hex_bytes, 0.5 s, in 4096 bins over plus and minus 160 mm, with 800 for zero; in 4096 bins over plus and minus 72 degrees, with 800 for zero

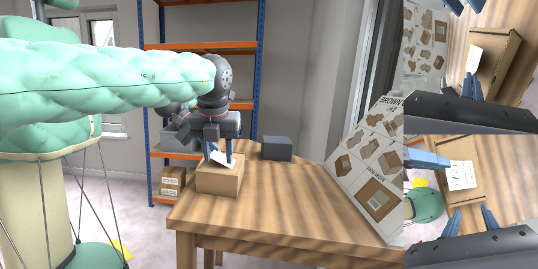R 43 188 529, 12 94 32, 96 -2 -29, 46. L 42 207 660, 74 63 -23, -61 77 19, 0. Base. Camera 1110, 0 24 97, 100 -1 0

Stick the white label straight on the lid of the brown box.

8008008008008008009507FF8A386F7477FD803FFF800800800
